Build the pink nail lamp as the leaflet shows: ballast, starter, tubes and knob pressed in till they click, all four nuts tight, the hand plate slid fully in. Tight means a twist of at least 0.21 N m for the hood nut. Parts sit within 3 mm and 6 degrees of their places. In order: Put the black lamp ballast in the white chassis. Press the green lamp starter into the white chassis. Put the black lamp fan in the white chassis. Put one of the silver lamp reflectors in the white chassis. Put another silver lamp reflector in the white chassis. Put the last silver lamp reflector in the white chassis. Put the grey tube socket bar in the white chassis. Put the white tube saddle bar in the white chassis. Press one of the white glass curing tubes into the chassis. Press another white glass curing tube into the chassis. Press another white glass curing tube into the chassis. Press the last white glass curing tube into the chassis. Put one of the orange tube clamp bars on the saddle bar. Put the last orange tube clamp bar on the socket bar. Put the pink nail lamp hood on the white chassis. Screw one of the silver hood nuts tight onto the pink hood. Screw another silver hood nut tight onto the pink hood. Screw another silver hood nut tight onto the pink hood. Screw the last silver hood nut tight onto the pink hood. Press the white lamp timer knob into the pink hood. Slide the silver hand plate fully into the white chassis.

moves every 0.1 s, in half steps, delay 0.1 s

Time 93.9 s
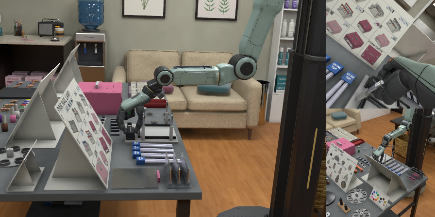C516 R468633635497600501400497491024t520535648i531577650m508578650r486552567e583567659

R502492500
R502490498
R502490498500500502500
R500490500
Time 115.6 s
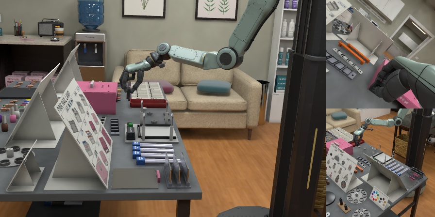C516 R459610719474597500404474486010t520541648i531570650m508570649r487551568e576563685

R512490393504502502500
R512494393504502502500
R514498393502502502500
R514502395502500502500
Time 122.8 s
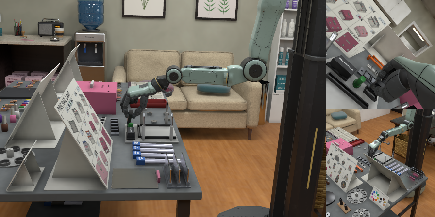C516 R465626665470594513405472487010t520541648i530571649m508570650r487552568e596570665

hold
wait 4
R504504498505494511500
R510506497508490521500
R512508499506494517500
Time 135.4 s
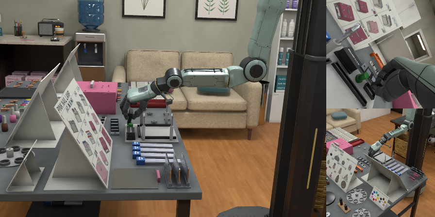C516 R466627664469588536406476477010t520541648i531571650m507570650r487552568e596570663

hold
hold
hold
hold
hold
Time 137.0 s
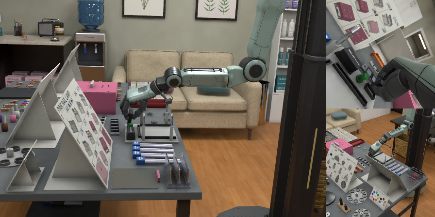C516 R466627663472589535405479478010t520541648i531571650m507570650r487552568e595570663

hold
hold
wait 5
R500498498504500502500
R500498498506500503500
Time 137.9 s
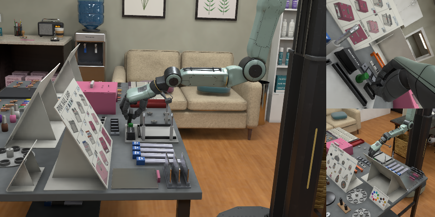C516 R466627664472590535405479478010t520541648i531571650m507570650r487552568e595570663

R500498498508500505500
R500498498510500505500
R500498498508498503500
R500498498506498503500
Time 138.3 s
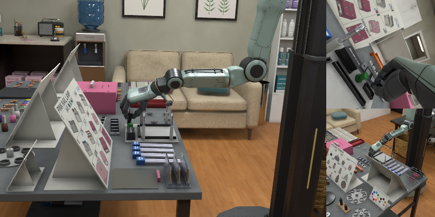C516 R466626663469586540406477476010t520541648i531571650m507570650r487552568e596570663

hold
hold
hold
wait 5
R504506502497502510500t502515495i498490496m500494498
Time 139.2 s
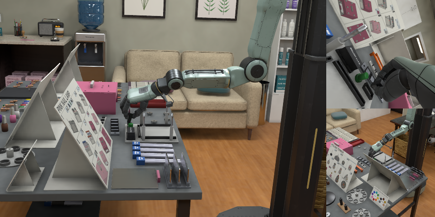C516 R466626663468585542406477475010t520541648i531571650m507570650r487552568e596570663

R510512503496502520500
R510514501498500516500
R506510499501498508500
R504506498
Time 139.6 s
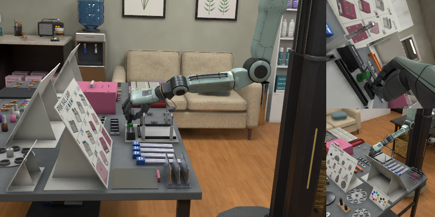C516 R467628663460582540409467476010t519541648i530571649m508570650r487552568e600570663

R506504499
R500502498501502494500
R496504496503502488500
R493502493501502486500
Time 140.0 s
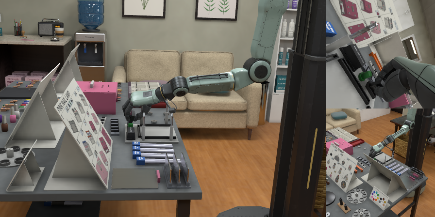C516 R467629663462583541408469477010t519541648i530571649m508570650r487552568e600570663

R490500495498502484500
R490500499490500483500
R493502505483500486500
R495502508487500491500
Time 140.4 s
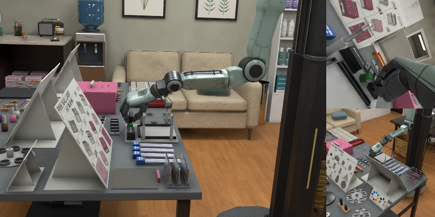C516 R466630662472588538405480478010t519541648i530570649m508570650r487552568e595570663

R497506506490500495500
R500508504
R500510502
hold
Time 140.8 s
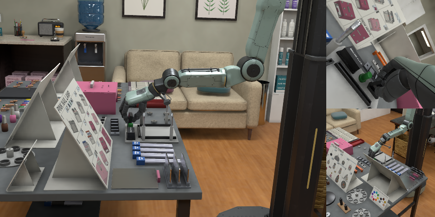C516 R465631663475591532404481479010t519541648i530570649m508570650r487552568e593569663

hold
hold
hold
Rt504517495i499492498m500494497
hold
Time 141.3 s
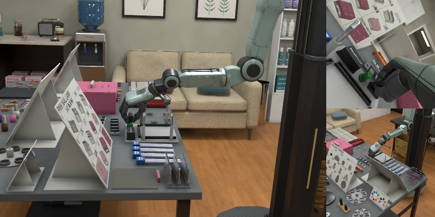C516 R465631664475591532404481479010t518541648i530570649m508570650r487552568e592569663

hold
R500506500t502508498i499496499m500497499
R500504500t499500500i500500499m499500500
Rt500499500m500501500
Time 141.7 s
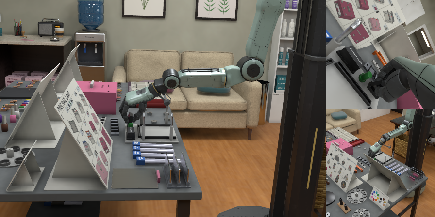C516 R465631664475591532404481479010t519541648i530570650m508570650r487552568e592569663

Ri500501500
Rt500500499i500501500m500501500
Ri500502500m500502500
Rt500497500i500504500m500504500
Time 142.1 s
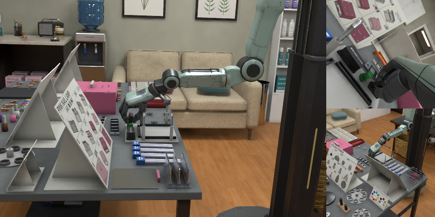C516 R465631664476591532404482479014t518538648i530571649m508571650r487552568e593569663

Rm500503500
Ri500501500
Ri500499500
hold
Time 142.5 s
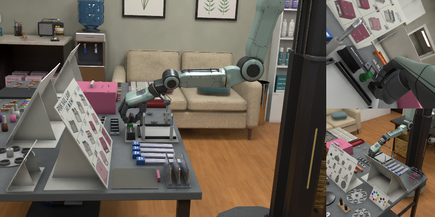C516 R465631663476591532404482479020t518536648i530575649m508575650r487552568e592569663

Rt502501500i501503501m501499500r500499503
Rt502504500i501499501m501496500r500497512
Rt501505501i500497501m500495500
Rt500504500i500495500m500494500
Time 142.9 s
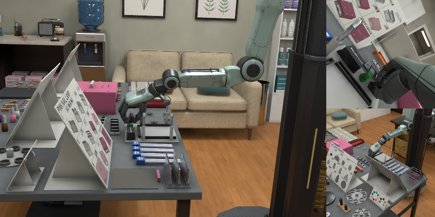C516 R465631664475591532404481479019t519537648i531576650m508573650r487550572e592569663

Rt500505500i500494500m500494500
Rt500503499i500498499m500499499
Rt501510497i499496498m499497497r500500498
Rt502517494i499494497m499494496r500500496
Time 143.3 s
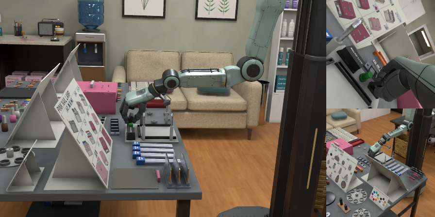C516 R465631664475591532404481479012t519538649i531571651m509569651r487549580e592569663

Rt502519494i498491497m499491496
Rr500500496
Rr500500497
Rr500500497
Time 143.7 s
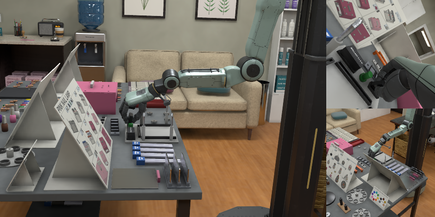C516 R465631664475591532404481479010t519541648i530571650m508569650r487549575e592569663

Rr500501497
hold
R500494500r500501497
R500488500
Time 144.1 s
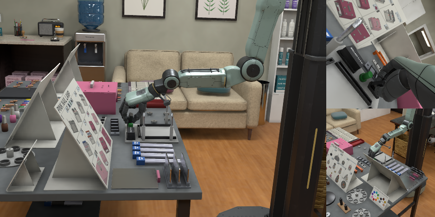C516 R465631664475591532404482479010t519541648i530571650m508569650r487550571e592569663

R500486500500500496500r500501497
R498488502499502488500
R494490501498502484500
R494494501498502482500
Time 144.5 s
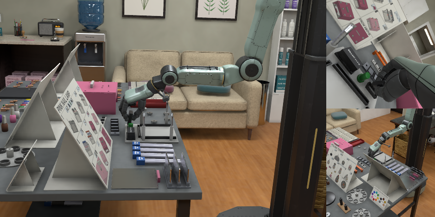C516 R465628664481593532403487480010t519541648i530571650m508569650r487551568e591569663

R496496500497502486500
R500496500499500490500
R500498500499500494500
hold
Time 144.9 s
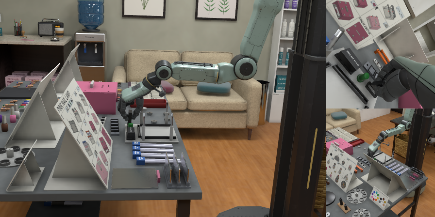C516 R465627664490595531402496481010t519541648i530571650m508569650r487551568e585568663

hold
hold
hold
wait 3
R502502500506500503500
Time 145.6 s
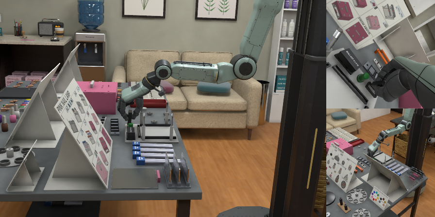C516 R465628664491595530402496481010t519541648i530571650m508569650r487551568e585568663

R504504498509500507500
R505508494513502509500
R505508492515502509500
R505506494513500507500
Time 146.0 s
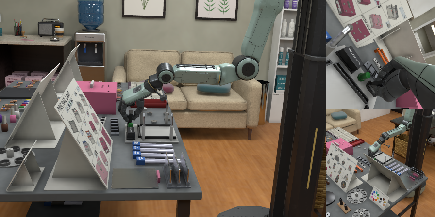C516 R465629663486591538402493482010t519541648i530571650m508569650r487551568e587568662

R502504496510500505500
R502506498504500504500
R502508498502498504500
R504506500
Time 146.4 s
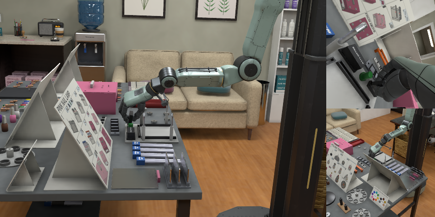C516 R466630663482588543402490481010t519541648i530571650m508569650r487551568e589568662

R506502501
R502502498503502494500
R497506494503502488500
R493506493500502484500
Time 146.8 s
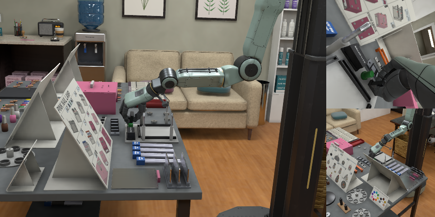C516 R467631663485588545402492481010t519541648i530571650m508569650r487551568e589569661

R492504495498502482500
R492506499492502483500
R493506505483502486500
R497508510485500491500
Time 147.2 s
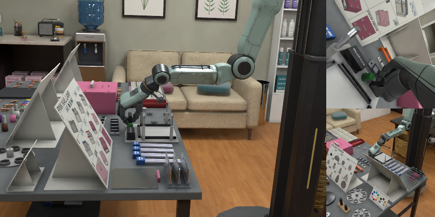C516 R465631662496591541402504482009t518541648i530570650m508570650r487551568e582567660

R499512508490500495500
R501514506
R502516504
hold
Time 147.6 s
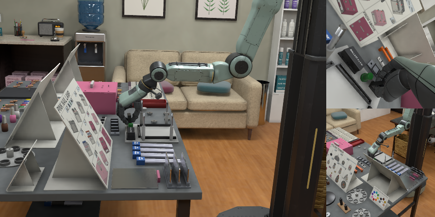C516 R465631663498594535402505482009t518541648i530570650m508570650r487551568e579566662

hold
hold
hold
R504506500
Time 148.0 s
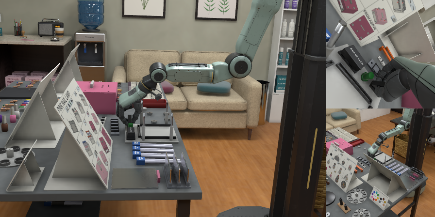C516 R465632663499594535402505482009t519541648i530570650m508569650r487551568e579566662

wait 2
Rt501508498i500496499m500495498
R502504500t500501500i500500501m500499500
R502502500t500499500i500501500m500501500
hold
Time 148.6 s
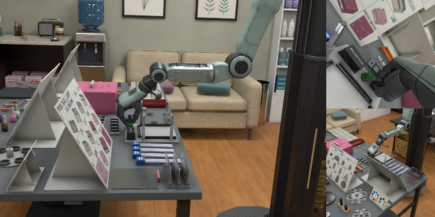C516 R465632663499594535402505482011t519540649i530571650m508570650r487551568e579566662

Rt500499499i500501499m500501499
R502502500t500499500m500501500
Rt500495500i500505500m500505500r500500501
Rt501494500i500508500m500509500r500498506
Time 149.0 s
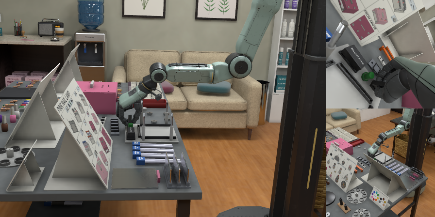C516 R465633663499594535402506482014t518539648i530573650m508572650r487551568e579566662

Rm500507500r500499506
R500498502498500500500t501498500i500502500r500499507
R500496504494502501500r500499506
R499494508484504500500r500499505
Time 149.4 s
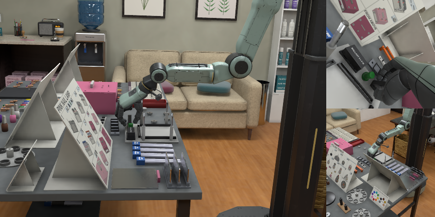C516 R465633663499594534402506482028t519533648i530581650m508579650r487549574e579566662

R499492512476504502500
R498490516472504501500
R498490518468506501500r500500501
R498490516468506501500
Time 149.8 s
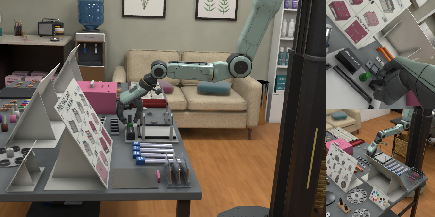C516 R465631665499598519401502484027t519533648i530579650m508580650r487548579e580566665

R498492516470506501500
R499494514474506501500
R499496510480504502500
R499496508486502501500
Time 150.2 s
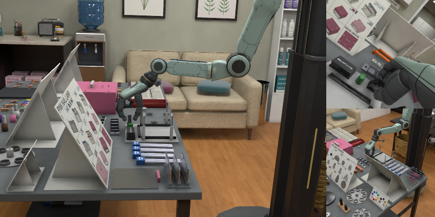C516 R465630667498600496401498489027t519533648i530579650m508580650r487548580e580566668

R499496506490502501500
hold
hold
hold
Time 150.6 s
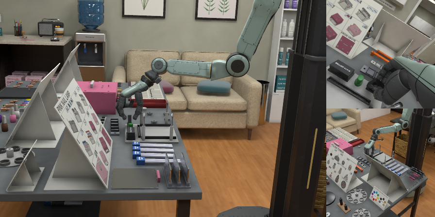C516 R464629668497599488401496491027t519533648i530579650m508580650r487548580e580566670

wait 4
Rt500501500i500498500m500498500
Rt500504500i500496500m500495500
Ri500495500
Rt500504500i500495500m500495500
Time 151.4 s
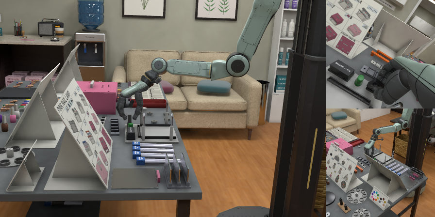C516 R464629668497599488401496491022t520535648i530577650m508576650r487548580e580566670

Rt500503500i500495500m500495500
Rt500503500i500495500m500495500
Rt500503500i500495500m500495500
Rt500499500i500495500m500499500
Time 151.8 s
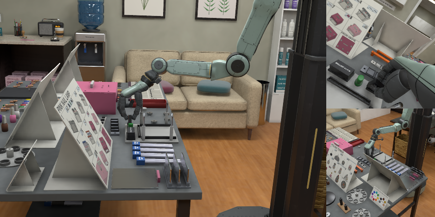C516 R464629668497599488401496491013t520538649i530571650m508571650r487548580e580566670

Rt500504499i500498499m500498499
Rt501511497i499497498m500495497r500501497
Rt502518494i499494497m500493496r500500496
Rt502518494i499493497m500493496
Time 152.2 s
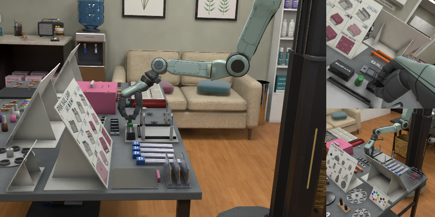C516 R464629668497599488401496491011t520539648i530570650m508569650r487549578e580566670

Ri499492497m499492497r500500497
R502498498502500500500t501516495r500500497
R500496498506500501500r500500497
R500496498510500501500r500501497
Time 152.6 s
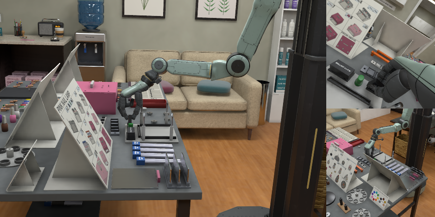C516 R464629668497599489401496491010t520541648i531570649m508570650r487549574e580566669

R500496498514500501500r500501497
R500498498514500501500
R500498498512500501500r500501497
R502500500512500501500
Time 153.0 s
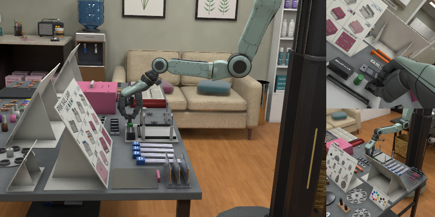C516 R464628668496600499401496490010t520541648i531570649m508569650r487550570e581567668

R502500498510500501500
R500502496510500501500r500502498
R501504494510500501500
R501506494510500501500
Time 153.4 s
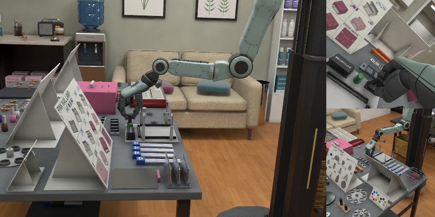C516 R464628668495600507401496490010t520541648i531570649m508570650r487552568e582567667

R501506494508500501500
R500506496
R500506496502500500500
R500506498
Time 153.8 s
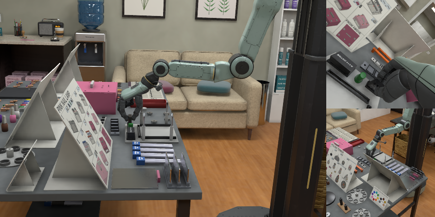C516 R464630667495599512401496490010t520541648i531570649m508570650r487552567e583567666

R502506498
hold
hold
R500502500
